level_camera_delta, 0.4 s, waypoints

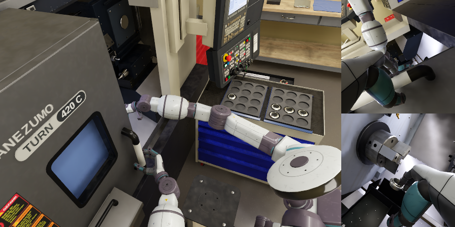R -435 1044 975, -51 86 -1, -86 -50 11, 87, tips 21 4 153, 30 111 154, 6 112 155. L -234 979 632, -92 14 37, -37 0 -93, 39, tips 22 -29 154, 30 -87 155, 6 -88 155. Camera 2013, -6 72 70, 100 8 0

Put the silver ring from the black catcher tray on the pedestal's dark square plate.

R589479470502480491501t500499500i498499501m501502500 L500499500500501500498t500500500i500504499
